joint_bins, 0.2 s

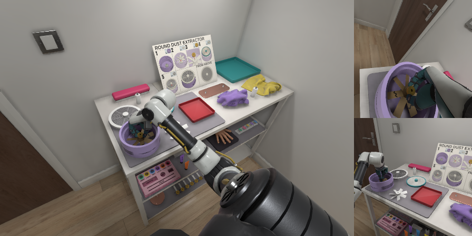R joints 17 31 109 45 -84 -15, 499 -317 865, 0 0 -100, 89 46 0, 17, tips 15 30 124, 24 63 126, 6 62 125, -10 40 62, -21 40 56. Torso joints 321. Base. Head -47 42. Camera 75 -65 1425, 47 -54 -69, -73 -68 4

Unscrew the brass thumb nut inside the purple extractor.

142 134 109 165 113 73 6 128 128 128 128 128 128 128 128 128 128 128 127 128 128 128 128 128 128 128 128 128
